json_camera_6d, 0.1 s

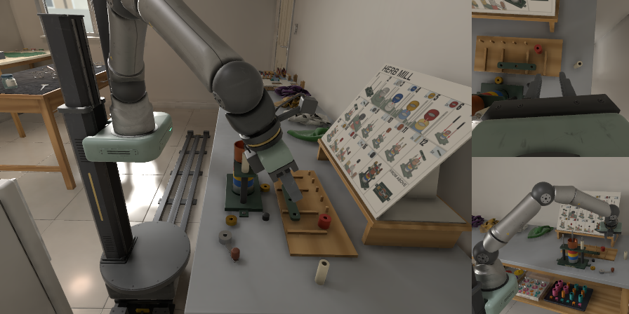R 108 60 497, 47 74 48, 15 47 -87, 36. Base. Camera 1240, 3 -88 -47
{"arm": {"position": [0.108, 0.060, 0.497], "rotation": [0.871, -0.479, -0.112, 0.149, 0.474, -0.868], "gripper": 0.036}, "base": [0.000, 0.000, 0.000]}

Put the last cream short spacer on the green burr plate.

{"arm": {"position": [0.134, 0.096, 0.472], "rotation": [0.916, -0.267, -0.298, -0.147, 0.468, -0.871], "gripper": 0.036}, "base": [0.000, 0.000, 0.000]}
